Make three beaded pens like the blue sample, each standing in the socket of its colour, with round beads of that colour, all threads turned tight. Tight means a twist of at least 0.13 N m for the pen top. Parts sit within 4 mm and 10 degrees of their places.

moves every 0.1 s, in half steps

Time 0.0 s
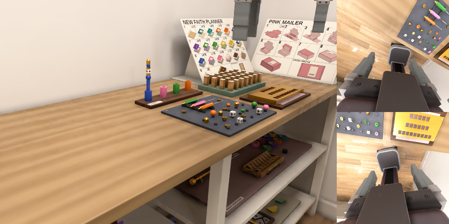C519 R608514475500600500542500591094e640394468 L542515416500600500543500590094e586407398

R502498499 L502498499
B502502504
B506506514
B513511527
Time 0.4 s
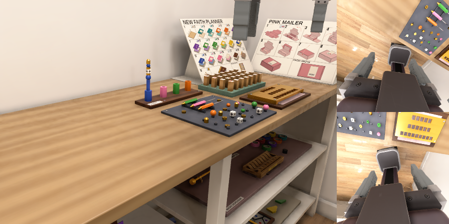C519 R605514473500600500540500592094e637394467 L540515412500600499540501591094e585407396

B519516540
B524522552
B528526560
B531529567
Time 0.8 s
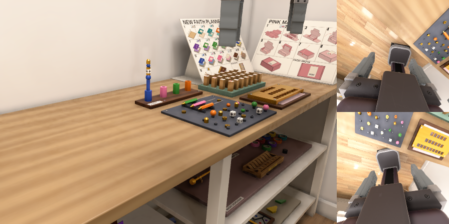C519 R581514456500600500524500597094e617394458 L527515387500600499525501597094e576408379

B533531574
B533532575
B533532574
B531530571
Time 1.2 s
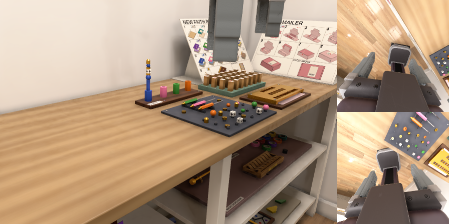C519 R555514428500600500502500600094e589394438 L518515348500600500503500600094e567407352

B528527564
B525524556
B521519545
B516513533
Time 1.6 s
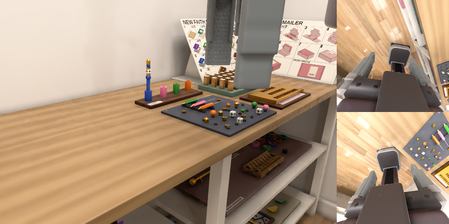C519 R541514405500600500486500599094e572394419 L517515320500600500487500599094e564407330

B509508520
hold
hold
hold
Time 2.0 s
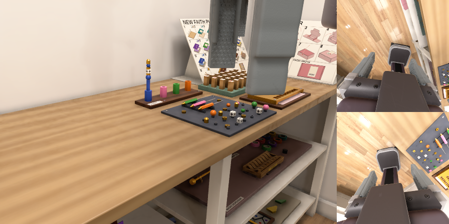C519 R540514402500600500484500599094e569394415 L517515317500600500485500599094e564407326

hold
hold
hold
hold
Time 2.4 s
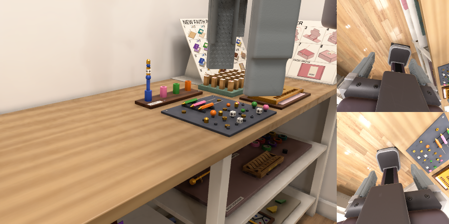C519 R539514402500600500484500599094e569394414 L517515316500600500485500599094e564408326

hold
hold
E489500
E465501
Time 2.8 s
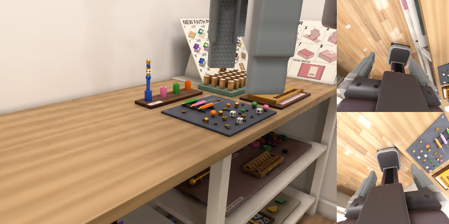C519 R539514402500600500484500599094e569394414 L517515317500600500485500599094e564407326

E432501
E399502
E374502
E361502
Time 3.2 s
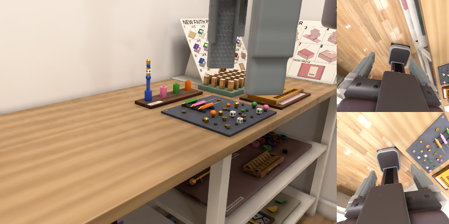C519 R539514402500600500484500599094e569394414 L517515316500600500485500599094e564407326

E362502
E378502
E405501
E441501
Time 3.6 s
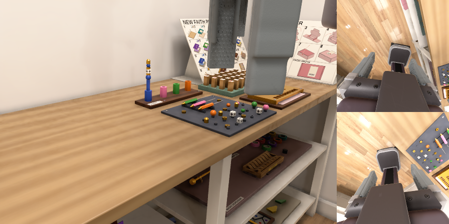C519 R539514402500600500484500599094e569394414 L517515316500600500485500599094e564407326

hold
hold
hold
hold
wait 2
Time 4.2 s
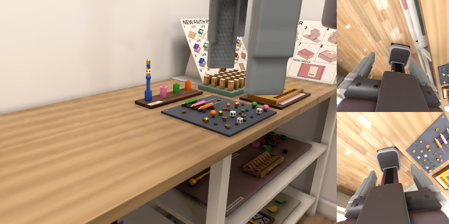C519 R539514402500600500484500599094e569394414 L517515316500600500485500599094e564407326

R502502507500506497460
R501508514498512496460
R501514523498520493460
R501516528498528490468
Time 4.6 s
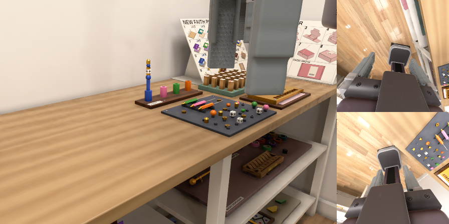C519 R539516405503600499493501600045e566396416 L517515316500600500485500599094e564407326

R502518534497532489500
R503520535495534487500
R502520534494536489500
R502520534495536490500
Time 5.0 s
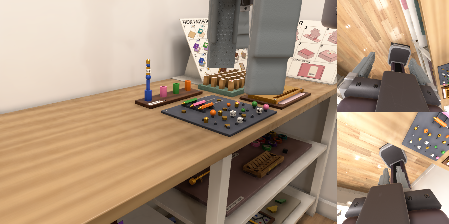C519 R539521412512599493519504598022e559399421 L517515316500600500485500599094e564407326

R502520534495534490500
R500520533495534490500
R500520533494534492500
R499520531494534492500
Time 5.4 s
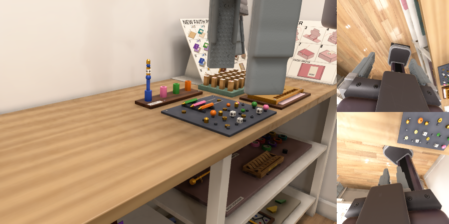C519 R539525419516598485544506589022e554404429 L517515317500600500485500599094e564407326

R499520531494534492500
R499520531493536493500
R499518531493536493500
R499518531493534493500
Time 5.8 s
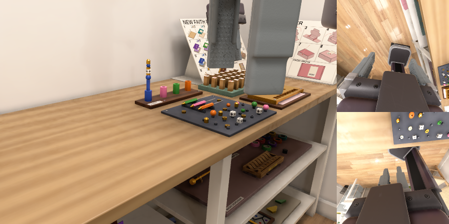C519 R538530426517595475567508574022e550409438 L517515317500600500485500599094e564407326

R499518531491534495500
R499520531491534495500
R497520533491536495500
R496520531491536495500
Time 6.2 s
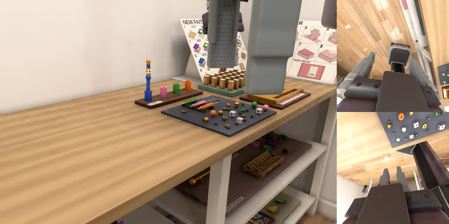C519 R537534432514593466582508557022e548414448 L517515317500600500485500599094e564407326

R496520531493534496500
R496520531491534498500
R495520533491534498500
R495520536491536498500
